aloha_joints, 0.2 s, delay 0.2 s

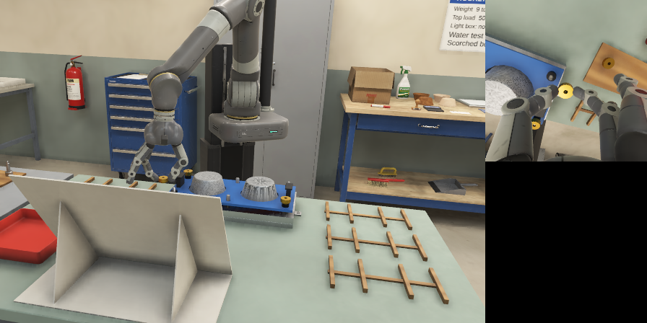R joints 17 30 -40 112 11 52 19, 378 -390 116, 0 -4 -100, -24 -97 4, 25, tips 0 -26 175, 30 95 176, 0 22 178, -30 95 176. Torso joints 780. Base. Camera 1504 -611 549, -87 37 -32, 38 92 4
[0.297, 0.526, -0.698, 1.960, 0.197, 0.909, 0.337, 0.16, 0.000, -0.026, 0.175, 0.030, 0.095, 0.176, 0.000, 0.022, 0.178, -0.030, 0.095, 0.176, 0.780, 0.000, 0.000, 0.000]

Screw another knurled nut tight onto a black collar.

[0.214, 0.499, -0.715, 2.006, 0.188, 0.897, 0.428, 0.07, 0.000, -0.019, 0.173, 0.030, 0.095, 0.176, 0.000, 0.011, 0.174, -0.030, 0.094, 0.176, 0.780, 0.000, 0.000, 0.000]
